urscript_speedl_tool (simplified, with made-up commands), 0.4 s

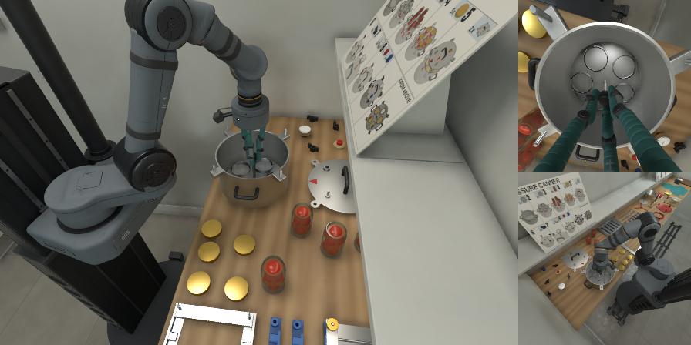R -42 600 651, -1 100 -1, -76 0 64, 21. Base. Camera 712, -3 72 70, 100 4 0

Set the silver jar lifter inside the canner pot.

speedl(in_tool([-0.002, 0.000, 0.001, -0.01, 0.00, 0.00]), a=5)
rq_move(175)
set_base([0.000, 0.000, 0.000])
